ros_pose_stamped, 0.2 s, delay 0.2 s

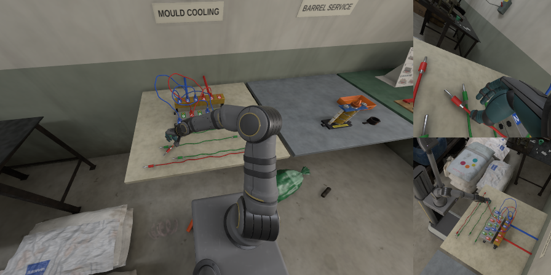R 489 265 72, 1 12 -99, 69 72 9, 22, tips 13 22 104, 20 56 105, 5 56 105. Base. Head -9 52. Camera 13 147 675, 62 -9 -78, -15 -99 0
pose: {position: {x: 0.4892, y: 0.2647, z: 0.0725}, orientation: {x: -0.369, y: -0.927, z: -0.057, w: 0.016}}
gripper: {position: 0.0217}
thumb: {thumb_x: 0.0126, thumb_y: 0.0221, thumb_z: 0.1043}
index: {index_x: 0.0197, index_y: 0.0565, index_z: 0.1052}
middle: {middle_x: 0.0052, middle_y: 0.0562, middle_z: 0.1050}
base: {forward: 0.0000, left: 0.0000, turn_left: 0.000}
head: {pan: -0.149, tilt: 0.899}

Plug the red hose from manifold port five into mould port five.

pose: {position: {x: 0.4785, y: 0.2943, z: 0.0501}, orientation: {x: -0.303, y: -0.952, z: -0.034, w: 0.035}}
thumb: {thumb_x: 0.0126, thumb_y: 0.0222, thumb_z: 0.1043}
index: {index_x: 0.0197, index_y: 0.0567, index_z: 0.1054}
middle: {middle_x: 0.0053, middle_y: 0.0567, middle_z: 0.1050}
base: {forward: 0.0001, left: 0.0001, turn_left: 0.000}
